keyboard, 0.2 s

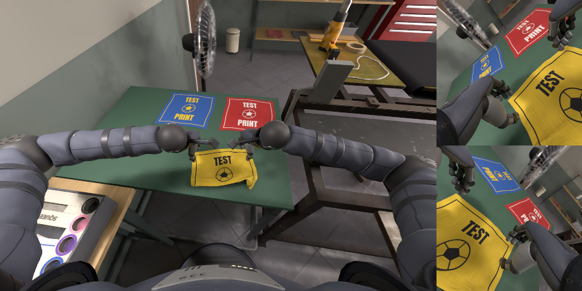R 105 502 361, 1 100 -4, -22 4 97, 40, tips 15 19 124, 21 74 125, 4 75 125, -12 75 121, -28 77 109. L -89 503 356, -1 100 -4, -11 -4 -99, 41, tips 15 -19 125, 21 -75 126, 4 -75 125, -12 -75 122, -28 -77 109. Base. Head 0 52. Camera 557, 0 79 62, 100 0 0

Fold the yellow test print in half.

R> d4 f4 w19 k1 L> f3 w13 q1
